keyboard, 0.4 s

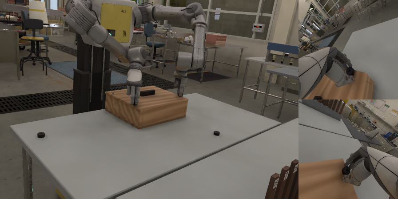R -28 402 1247, 0 100 -3, -6 -3 -100, 26, tips 15 28 134, 26 71 136, 7 71 135, -11 46 60. L 215 401 1462, 0 100 3, -6 3 -100, 27, tips 15 -27 134, 26 -70 135, 7 -71 135, -11 -46 60. Base. Camera 529, 3 30 95, 99 -10 0

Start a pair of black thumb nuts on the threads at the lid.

R> s1 q41 z9 index 0 3 0 middle 0 3 0 ring 0 -2 10 L> q40 z8 thumb 1 -1 0 index -1 -4 0 middle 0 -4 0 ring 0 2 9
